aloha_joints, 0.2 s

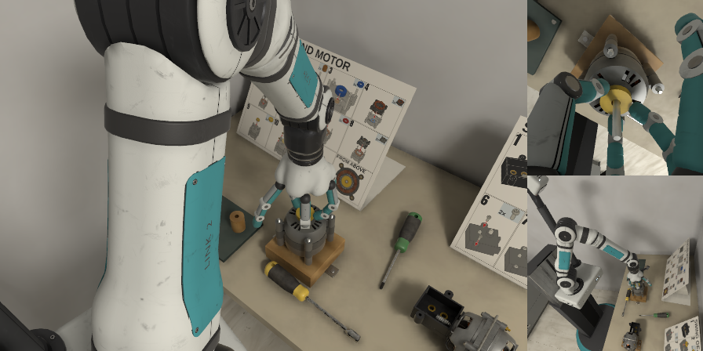R joints -31 19 123 0 38 126, 431 222 148, 0 0 -100, -9 -100 0, 33, tips 0 -24 147, 90 -29 145, 14 21 146, -14 20 147, -90 -29 145. Torso joints 688. Base. Camera 70 -178 817, 39 57 -73, 79 -61 -6
[-0.537, 0.331, 2.151, 0.000, 0.656, 2.195, 0.21, 0.000, -0.024, 0.147, 0.090, -0.029, 0.145, 0.014, 0.021, 0.146, -0.014, 0.020, 0.147, -0.090, -0.029, 0.145, 0.688, 0.000, 0.000, 0.000]

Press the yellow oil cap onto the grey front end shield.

[-0.537, 0.331, 2.151, 0.000, 0.656, 2.195, 0.22, 0.000, -0.025, 0.147, 0.089, -0.029, 0.145, 0.015, 0.021, 0.146, -0.015, 0.020, 0.147, -0.089, -0.029, 0.145, 0.688, 0.000, 0.000, 0.000]
